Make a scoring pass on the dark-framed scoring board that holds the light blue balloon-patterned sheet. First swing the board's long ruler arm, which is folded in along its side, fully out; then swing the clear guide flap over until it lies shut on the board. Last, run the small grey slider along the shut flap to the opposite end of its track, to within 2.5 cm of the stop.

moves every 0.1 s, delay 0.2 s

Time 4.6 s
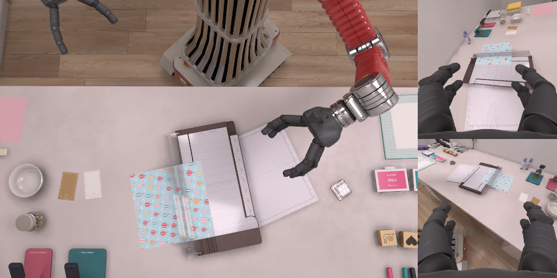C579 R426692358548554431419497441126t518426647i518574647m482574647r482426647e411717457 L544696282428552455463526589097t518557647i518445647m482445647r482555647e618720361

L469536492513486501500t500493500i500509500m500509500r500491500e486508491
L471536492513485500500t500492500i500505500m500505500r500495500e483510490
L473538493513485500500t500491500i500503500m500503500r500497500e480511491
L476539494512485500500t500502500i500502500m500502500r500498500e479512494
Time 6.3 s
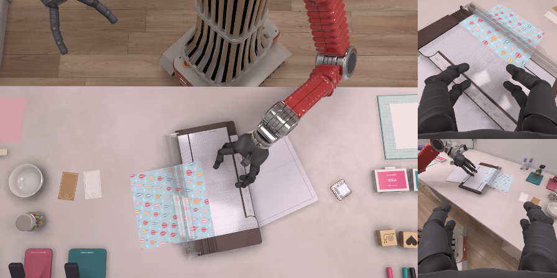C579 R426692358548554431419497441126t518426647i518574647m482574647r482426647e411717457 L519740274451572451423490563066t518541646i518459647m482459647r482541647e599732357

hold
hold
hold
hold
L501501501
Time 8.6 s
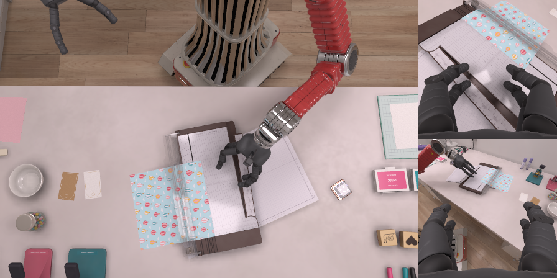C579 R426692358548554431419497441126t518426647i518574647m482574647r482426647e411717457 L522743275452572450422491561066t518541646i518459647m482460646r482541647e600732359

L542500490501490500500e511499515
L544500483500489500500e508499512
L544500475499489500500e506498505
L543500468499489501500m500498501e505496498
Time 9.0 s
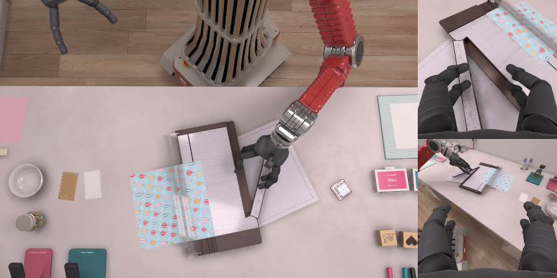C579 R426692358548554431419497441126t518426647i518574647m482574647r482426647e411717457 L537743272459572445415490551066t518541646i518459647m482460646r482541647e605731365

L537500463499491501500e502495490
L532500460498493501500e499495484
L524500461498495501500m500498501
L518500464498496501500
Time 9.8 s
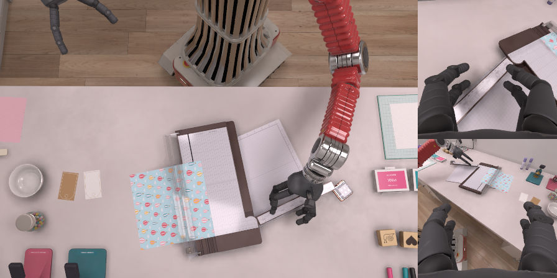C579 R426692358548554431419497441126t518426647i518574647m482574647r482426647e411717457 L560743244468570436407490536066t518541646i518459647m482458647r482541647e607727356

Lm500502500
Lm500501500
L501498501
L505495502
L511492503500499499500
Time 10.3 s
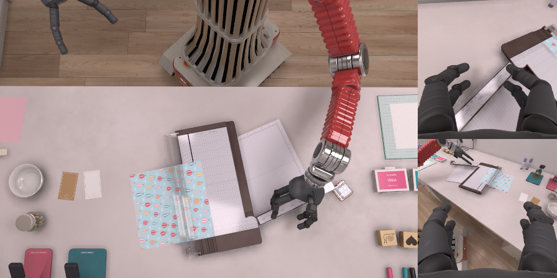C579 R426692358548554431419497441126t518426647i518574647m482574647r482426647e411717457 L560743243468569435407490535066t518541646i518459647m482459647r482541647e606726354

L523489505502495497500e506497503
L534488508505490496500
L542490510506487495500
L546493511507486494500
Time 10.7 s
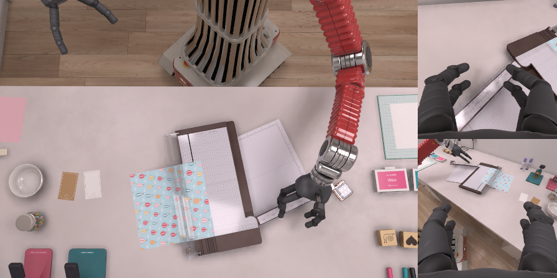C579 R426692358548554431419497441126t518426647i518574647m482574647r482426647e411717457 L567740244473571435405492531066t518541646i518459647m482459647r482541647e608725355

L548495511507486494500e511493504
L547496510507486494500e509494504
L548499511507486493500e509494504
L546501510506486493500
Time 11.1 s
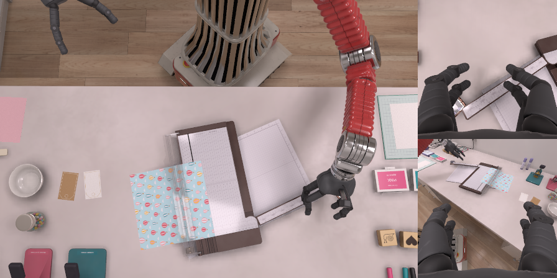C579 R426692358549554431419497441126t518426647i518574647m482574647r482426647e411717457 L586738248491579439401497511066t518541646i518459647m482459647r482541647e613722357

L542506509505489495500
L535510508504492497500
L522514505502496498500
L510515502
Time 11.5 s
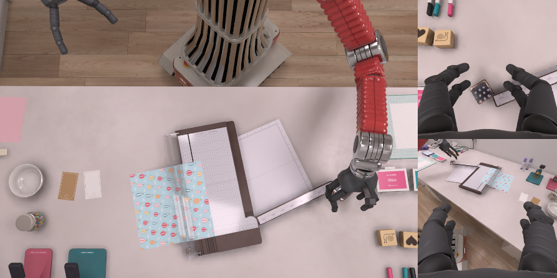C579 R426692358548554431419497441126t518426647i518574647m482574647r482426647e411717457 L605740252507583445400504494066t518541646i518459647m482459647r482541647e617720359

L503516501
L502515502
L504509503e497506505
L507504505
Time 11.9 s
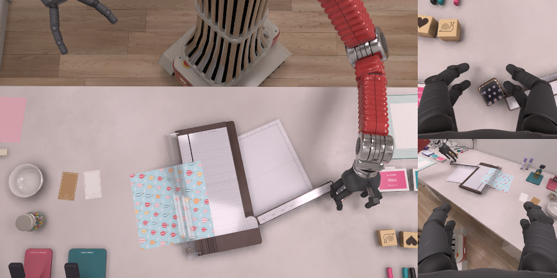C579 R426692358548554431419497441126t518426647i518574647m482574647r482426647e411717457 L609746253509584446400506492066t518541646i518459647m482459647r482541647e618721362

L509500505
L509499505
L508499504
L506499504
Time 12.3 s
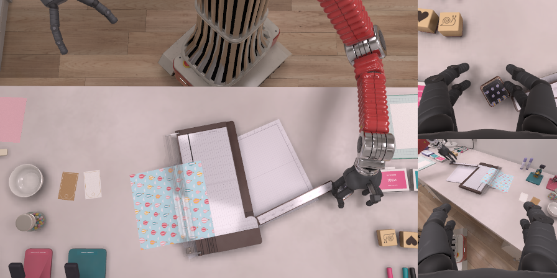C579 R426692358548554431419497441126t518426647i518574647m482574647r482426647e411717457 L612748255509584446400506492066t518541646i518459647m482459647r482542647e617722364

L504499503
hold
hold
hold
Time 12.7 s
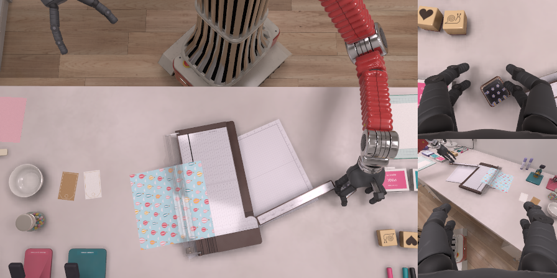C579 R426692358548554431419497441126t518426647i518574647m482574647r482426647e411717457 L614748256509584446400506492066t518541646i518459647m482459647r482542647e618722366

Lr500498499
L501496500
L501491500
L494484500500502501500r500499500
L481480500498505502500
L468480499497508503500r500500501
L458482498496510504500e493505496
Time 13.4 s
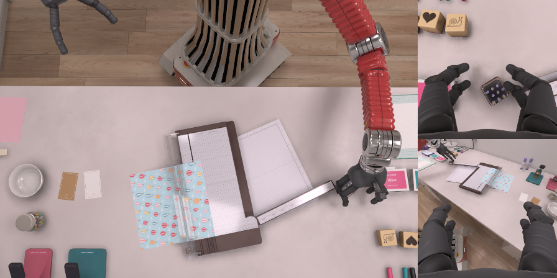C579 R426692358548554431419497441126t518426647i518574647m482574647r482426647e411717457 L613745256508584446400505493066t518541646i518459647m482459647r482540646e619721365

L454485498495511505500r500501500
L452488498495512505500
L451491498495512505500
L450492498495512505500
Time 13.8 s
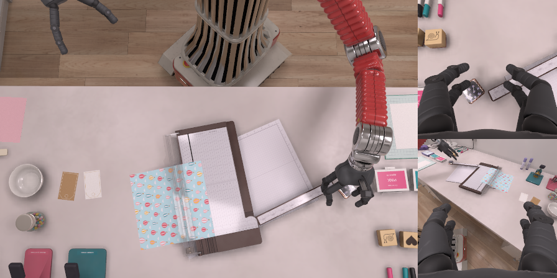C579 R426692358548554431419497441126t518426647i518574647m482574647r482426647e411717457 L597738255497581441400500506066t518541646i518459647m482459647r482541647e617722363

L451494498495512506500e488507494
L451497498495512506500e486508494
L454502498495512505500e487508496
L461506498496510504500e489507497
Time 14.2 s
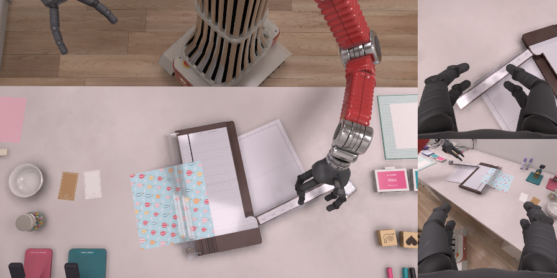C579 R426692358548554431419497441126t518426647i518574647m482574647r482426647e411717457 L576735254481576438403494523066t518541646i518459647m482459647r482541646e613724361

L472508499497507503500
L483508500
L492506500
L497502500
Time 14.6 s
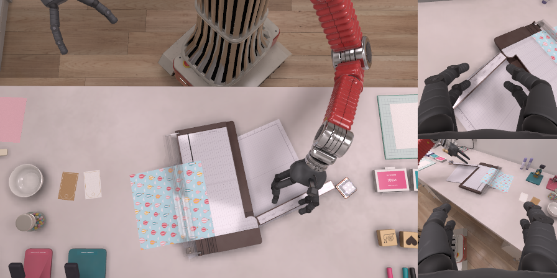C579 R426692358548554431419497441126t518426647i518574647m482574647r482426647e411717457 L559737253468571437407491536066t518541646i518459647m482459647r482541646e609727359

hold
hold
hold
L501500501
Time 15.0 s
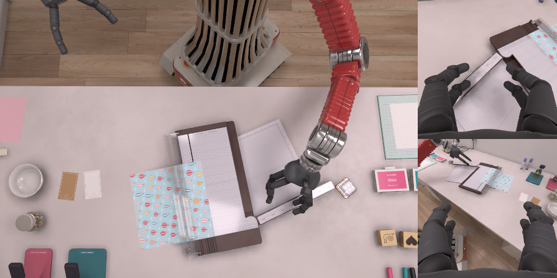C579 R426692358548554431419497441126t518426647i518574647m482574647r482426647e411717457 L556739253467570437408490537066t518541646i518459647m482459647r482541646e608728360

L501503501
L501505500
L500505500
L500505500
L500504501
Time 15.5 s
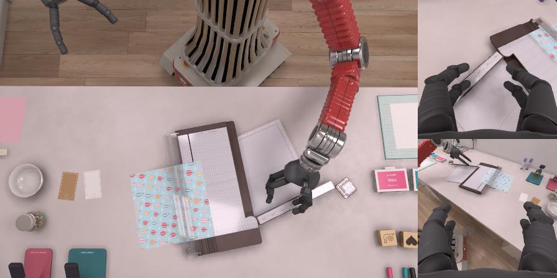C579 R426692358548554431419497441126t518426647i518574647m482574647r482426647e411717457 L557741253467570437408490537066t518541646i518459647m482459647r482541646e608728360

L501504501
L500504501
L500499500
L500498500
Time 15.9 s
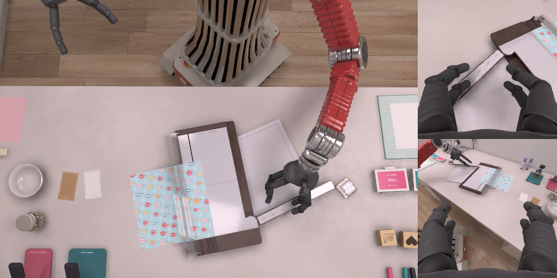C579 R426692358548554431419497441126t518426647i518574647m482574647r482426647e411717457 L557742253467570437408491537066t518541646i518459647m482459647r482541646e607728361

hold
hold
hold
hold
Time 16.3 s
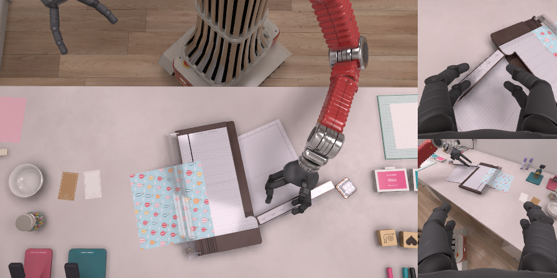C579 R426692358548554431419497441126t518426647i518574647m482574647r482426647e411717457 L557742253468570437408491537066t518541646i518459647m482459647r482541646e608728361

hold
L501500500
L501501499
L502501497
L503500495
L503500493500499501500m500499500
L504500492
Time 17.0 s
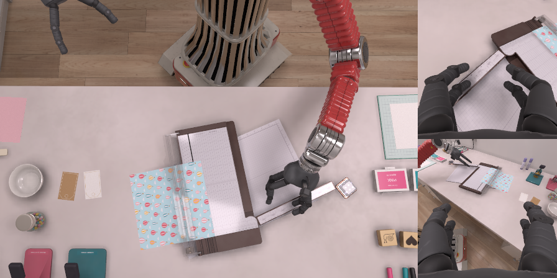C579 R426692359548554431419497441126t518426647i518574647m482574647r482426647e411717457 L557743252468570437408491537066t518541646i518459647m482460646r482541646e608728360

L504500492
L504500491
L503500490m500498501
L503500490499499501500
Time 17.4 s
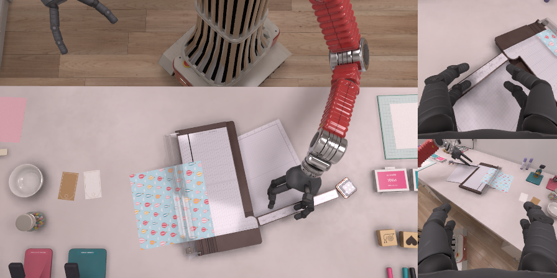C579 R426692358548554431419497441126t518426647i518574647m482574647r482426647e411717457 L558743249468570436407490536066t518541646i518459647m482460646r482541646e608727359

L503500491m500497501
L502500492
L502501493
L501501494
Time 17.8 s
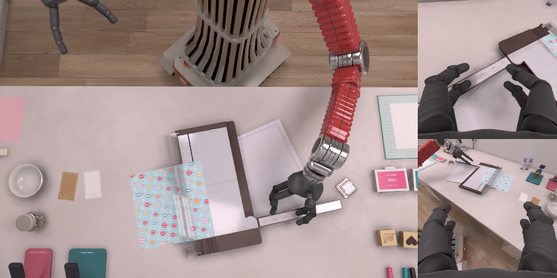C579 R426692359548554431419497441126t518426647i518574647m482574647r482426647e411717457 L559742245468569435407490536066t518541646i518459647m482460647r482541646e607727356

L501501496
hold
Lm500497500
hold
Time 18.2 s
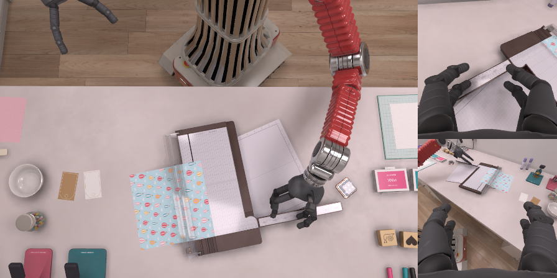C579 R426692359548554431419497441126t518426647i518574647m482574647r482426647e411717457 L560742243468569435407490535066t518541646i518459647m482460647r482541646e607726354

Lm500496500
L500499499t500498500i500502500m500500501r500498500
L500494499t500495500i500505500m500505500r500495500
L498488500500500500500t500492500i500509500m500509500r500491500
L485482505501501497500t500490500i500510500m500511500r500489500e496497490
L470481509502502493500t500491499i500513498m500512498r500487498e492495483
L456483512503503490500t500500501i500501500m500501500r500500501e488492476
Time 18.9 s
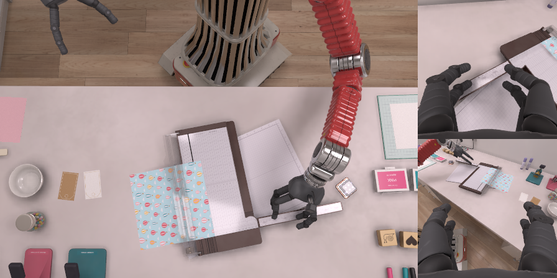C579 R426692358548554431419497441126t518426647i518574647m482574647r482426647e411717457 L559741243468569435407490535057t518536646i518463647m482463647r482537646e607725353

L450487514504504488500t500499500i500501500m500501500r500500501e485489471
L447490516504504487500r500501501e479489468
L447492516504504487500t500498500e473490467
L447493515504504488500e473485465
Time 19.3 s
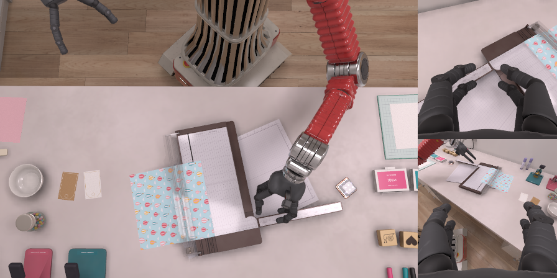C579 R426692358548554431419496441126t518426647i518574647m482574647r482426647e411717457 L544735247475576439408501539045t518531647i518471646m482471646r482531647e602722344

L447495515505504489500e471481464
L447496515505504488500e469477464
L447498516505504488500e464476466
L448499516504504488500e460475469
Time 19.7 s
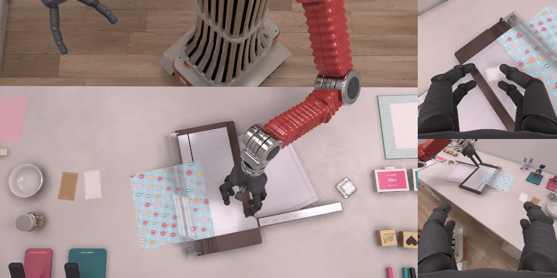C579 R426692358548554431419497441126t518426647i518574647m482574647r482426647e411717457 L522733254487582445411515544042t518529647i518471646m482471646r482529647e591716330

L447500516504505488500e454477473
L447501516504505489500e450477478
L447502516505504489500e446477482
L448503516505504488500e444475487
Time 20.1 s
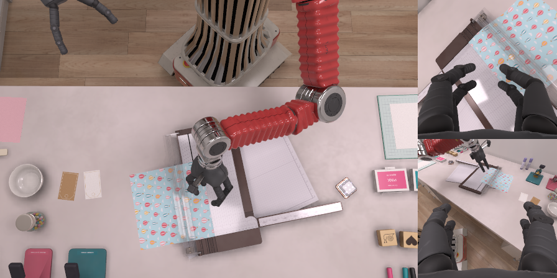C579 R426692358548554431419496441126t518426647i518574647m482574647r482426647e411717457 L500733260499587450418528550042t518529647i518471646m482471646r482529647e574706317

L449505515504504488500e442475491
L455507513503504491500e449477496
L463509512502503493500e458481500
L476507508e473487501
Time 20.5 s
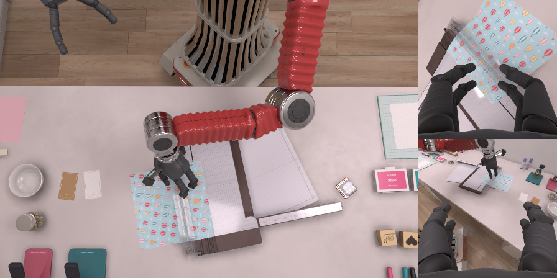C579 R426692358548554431419497441126t518426647i518574647m482574647r482426647e411717457 L479735266512589455426538556042t518529647i518471646m482471646r482529647e551696311

L485506505e485494501
L493504503
hold
hold
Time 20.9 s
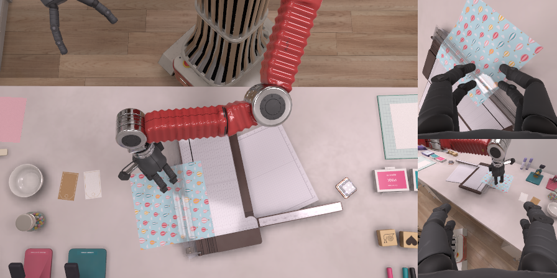C579 R426692358548554431419497441126t518426647i518574647m482574647r482426647e411717457 L467738270517588457431542558042t518529647i518471646m482471646r482529647e538690311

hold
L502503500
L502507500e502498499
L504512501e504495497
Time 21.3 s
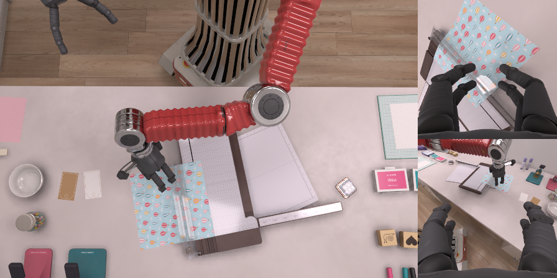C579 R426692358548554431419497441126t518426647i518574647m482574647r482426647e411717457 L466739270517589457430542559042t518529647i518471646m482471646r482529647e537690311

L506512502e506499498
L509508503
L510501503
L510491502500500502500
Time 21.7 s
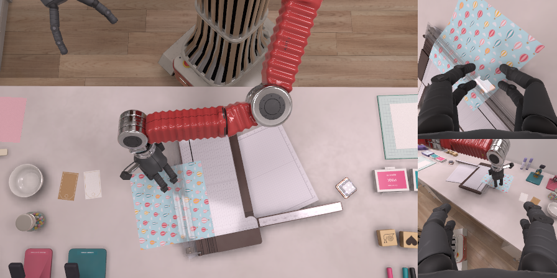C579 R426692358548554431419497441126t518426647i518574647m482574647r482426647e411717457 L468744270517588457430542558042t518529647i518471646m482471646r482529647e539689311

L509485503500500504500
L511482504499500508500
L513481507498500512500
L515484507497500514500
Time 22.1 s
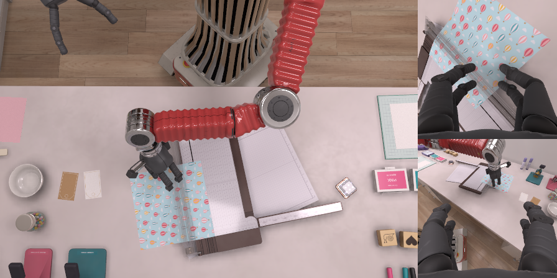C579 R426692358549554431419497441126t518426647i518574647m482574647r482426647e411717457 L471742271514589456429540559042t518529647i518471646m482471646r482530647e544689309

L514486507497500514500
L515490508499500509500r500499500
L516492509
L517495509500500501500
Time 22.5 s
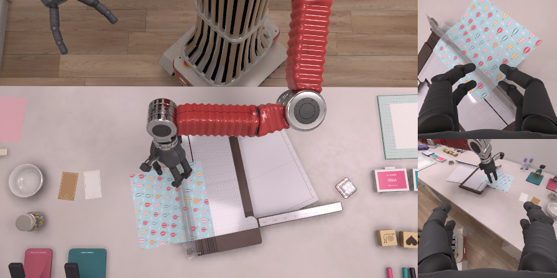C579 R426692358549554431419497441126t518426647i518574647m482574647r482426647e411717457 L476736273498588453423529557042t518529647i518471646m482471646r482530647e559689308

L516497509499500503500
L514499506498500508500
L510499504498500513500
L507498503497500517500
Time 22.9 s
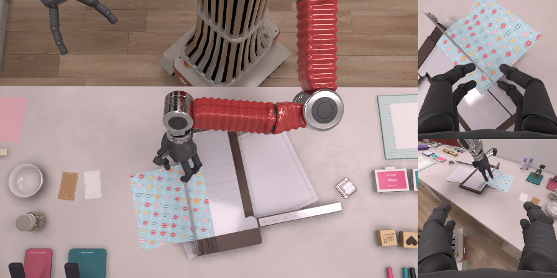C579 R426692358549554431419497441126t518426647i518574647m482574647r482426647e411717457 L482734277493588452422525557042t518529647i518471646m482471646r482529647e569688308

L506497503497500519500
L506498503496500519500
L506499502496500520500
L506500503496500519500
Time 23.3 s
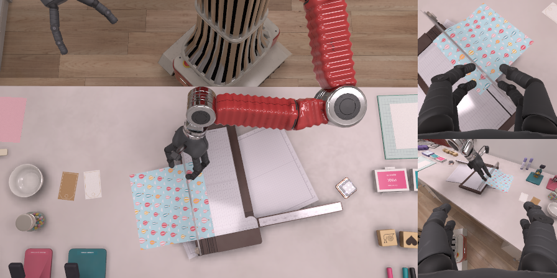C579 R426692358549554431419497441126t518426647i518574647m482574647r482426647e411717457 L485734278474582449418509556042t518529647i518471646m482471646r482529647e582688310

L507500503497500518500e531498512
L507500504497500515500
L509502503498500512500
L510505505498500509500
